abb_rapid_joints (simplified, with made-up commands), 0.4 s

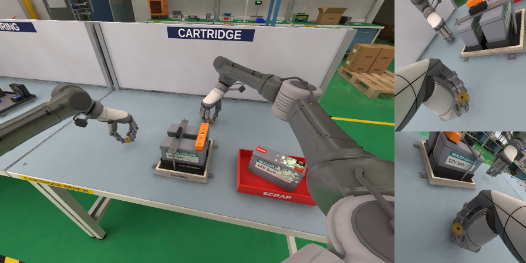R joints 72 54 -60 54 121 -90 -86, 713 -362 16, -1 0 -100, -18 98 0, 16, tips 16 35 133, 26 68 136, 6 66 134, -11 63 132. L joints 73 40 -58 89 94 -64 -21, 694 26 46, 0 0 -100, -17 99 0, 16, tips 16 -34 133, 25 -68 135, 7 -66 135, -11 -62 132. Torso joints 574. Base. Head -24 39. Camera 135 -35 483, 71 -31 -63, -40 -92 0
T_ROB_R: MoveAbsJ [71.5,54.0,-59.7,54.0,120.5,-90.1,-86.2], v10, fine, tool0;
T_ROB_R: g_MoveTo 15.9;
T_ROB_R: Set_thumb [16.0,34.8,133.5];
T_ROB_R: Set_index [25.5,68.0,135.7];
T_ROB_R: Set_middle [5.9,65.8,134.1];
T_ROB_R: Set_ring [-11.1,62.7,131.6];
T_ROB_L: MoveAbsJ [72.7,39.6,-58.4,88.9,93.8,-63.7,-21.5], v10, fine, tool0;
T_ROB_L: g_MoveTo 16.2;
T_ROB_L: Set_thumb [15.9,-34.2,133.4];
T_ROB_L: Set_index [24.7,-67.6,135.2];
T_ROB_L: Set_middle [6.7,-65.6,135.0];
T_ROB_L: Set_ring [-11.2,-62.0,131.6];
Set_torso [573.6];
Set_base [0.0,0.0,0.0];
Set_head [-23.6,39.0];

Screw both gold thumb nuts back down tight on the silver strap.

T_ROB_R: MoveAbsJ [72.0,54.4,-59.5,54.5,120.6,-90.4,-85.6], v20, fine, tool0;
T_ROB_R: g_MoveTo 0.9;
T_ROB_R: Set_thumb [18.1,56.8,125.2];
T_ROB_R: Set_index [23.3,50.9,129.6];
T_ROB_R: Set_middle [5.9,59.9,132.2];
T_ROB_R: Set_ring [-11.1,60.8,131.6];
T_ROB_L: MoveAbsJ [72.7,39.6,-58.4,89.0,93.8,-63.7,-21.4], v10, fine, tool0;
T_ROB_L: g_MoveTo 0.9;
T_ROB_L: Set_thumb [14.0,-55.4,125.7];
T_ROB_L: Set_index [22.9,-53.3,130.0];
T_ROB_L: Set_middle [6.6,-59.0,132.5];
T_ROB_L: Set_ring [-11.2,-62.7,131.6];
Set_head [-23.4,39.0];
